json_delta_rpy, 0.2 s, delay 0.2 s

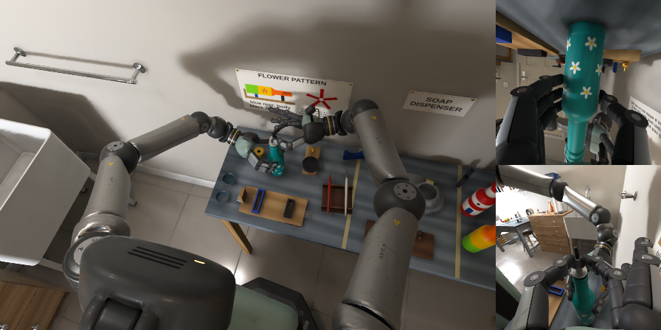R 591 72 233, -42 90 -13, 91 42 -2, 6, tips 0 -14 144, 23 89 140, 0 10 145, -23 78 145. L 584 81 94, -10 -95 -31, 100 -10 0, 46, tips 0 36 144, 23 -28 146, 0 -28 146, -23 -24 146. Base. Camera 115 -157 1050, 38 30 -88, 37 -92 -15

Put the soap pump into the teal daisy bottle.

{"right": {"position": {"x": 0.1, "y": -0.5, "z": -10.6}, "grip": 0.00}, "left": {"grip": 0.25}}
